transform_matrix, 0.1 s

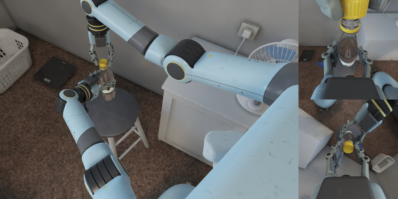R 630 -84 1127, -8 13 -99, 54 84 6, 32. L 633 -85 1019, 27 -84 -47, -96 -29 -3, 55. Camera 109 187 1799, 37 -36 -86, -68 -73 2
right matrix: -0.840 0.537 -0.084 0.630 0.525 0.842 0.126 -0.084 0.139 0.062 -0.988 1.127; gripper: 0.032
left matrix: 0.111 -0.955 0.274 0.633 -0.461 -0.294 -0.837 -0.085 0.880 -0.033 -0.473 1.019; gripper: 0.055

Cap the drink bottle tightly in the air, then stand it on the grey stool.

right matrix: -0.845 0.534 -0.036 0.630 0.530 0.844 0.086 -0.083 0.077 0.054 -0.996 1.123; gripper: 0.021
left matrix: 0.110 -0.955 0.275 0.633 -0.460 -0.294 -0.838 -0.085 0.881 -0.034 -0.472 1.020; gripper: 0.052
